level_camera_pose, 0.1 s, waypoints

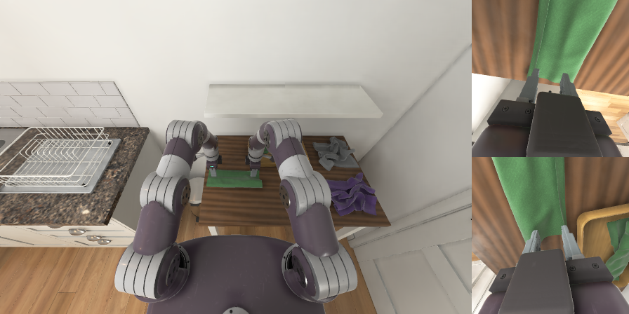R 93 778 510, 0 100 1, -1 -1 100, 44. L -117 783 516, -1 100 0, 0 0 -100, 44. Base. Head 0 52. Camera 844, 0 79 61, 100 0 0
R523695378500600501499499600044 L471696379499600500500500400044 B500500500 E500500

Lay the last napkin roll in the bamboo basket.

R526694373500600501499499600054 L470695375500600500500500400054 B500501500 E503499
